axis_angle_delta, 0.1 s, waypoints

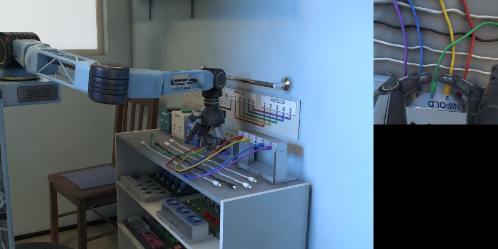R 674 -364 40, 0 0 -100, -2 100 0, 13, tips 0 -19 158, 30 125 157, 0 17 159, -30 124 157. Camera -269 -1702 491, 52 83 -21, 85 -53 0

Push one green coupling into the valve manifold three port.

position: -0.2 0.0 1.7; rotation: 0.68 -0.57 -0.45 0.3; gripper: 1.5; thumb: 0.0 0.0 0.0; index: 0.0 0.0 0.0; middle: 0.0 0.0 0.1; ring: 0.0 0.0 0.0
